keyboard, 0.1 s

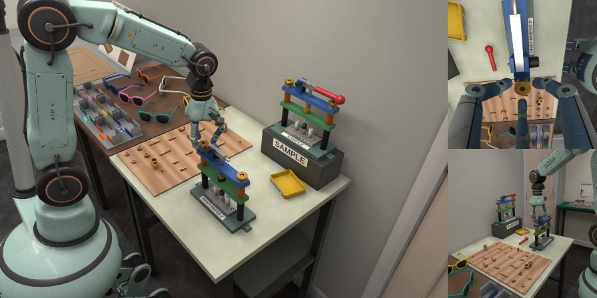R -61 610 827, 0 100 0, -100 0 -8, 40, tips 0 -28 147, 24 14 147, -24 14 146. Base. Camera 813, 0 61 79, 100 0 0

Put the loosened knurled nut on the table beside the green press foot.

> d1 f1
